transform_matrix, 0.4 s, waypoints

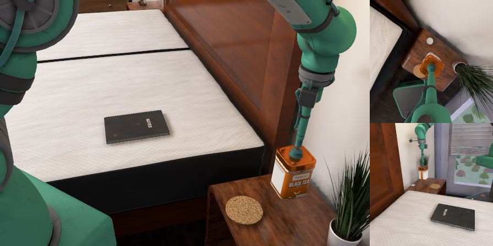R 610 -310 173, 0 0 -100, 0 -100 0, 0. Camera -56 -382 674, 72 42 -55, 51 -86 0
matrix: 1.000 0.000 0.002 0.610 0.000 -1.000 -0.002 -0.310 0.002 0.002 -1.000 0.173; gripper: 0.000

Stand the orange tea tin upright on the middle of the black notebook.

matrix: 1.000 0.000 -0.004 0.617 0.000 -1.000 0.002 -0.218 -0.004 -0.002 -1.000 0.205
